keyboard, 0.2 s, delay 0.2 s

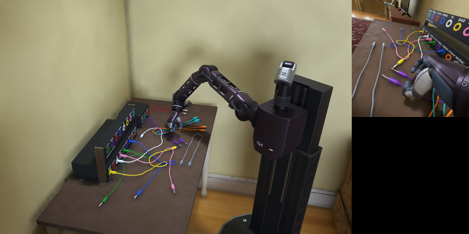R 20 998 1641, 30 90 -32, -74 0 -68, 14, tips 14 21 91, 14 58 91, 5 36 62, -8 34 56, -18 33 50. Base. Camera 1054, 1 48 88, 100 -1 0

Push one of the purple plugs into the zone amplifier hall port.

> d10 f18 s9
